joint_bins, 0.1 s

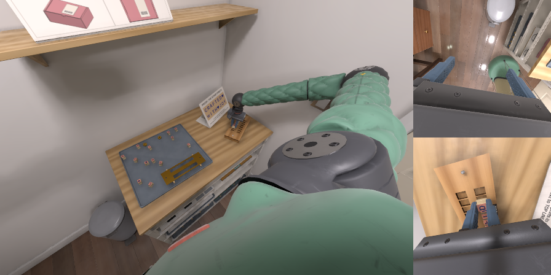R joints 44 85 -75 103 78 -61 -91, 562 -654 68, 0 0 -100, 92 39 0, 18. L joints -8 83 2 128 80 -89 37, 522 505 285, 0 0 -100, 0 -100 0, 110. Torso joints 828. Base. Head -38 49. Camera 119 -49 783, 51 -40 -76, -62 -78 0

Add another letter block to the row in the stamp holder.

127 127 128 127 127 129 128 20 128 128 128 128 128 128 128 255 128 128 128 128 128 128
